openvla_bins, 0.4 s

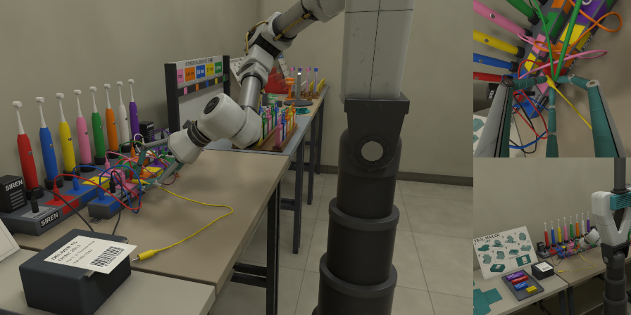R -242 63 939, -73 54 42, 62 78 6, 21, tips 0 -19 200, 14 8 200, -14 8 200. Base. Camera 391, -1 -95 -31

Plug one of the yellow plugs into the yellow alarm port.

128 128 128 128 128 128 8 128 134 125 121 123 126 135 124 126 128 128 128
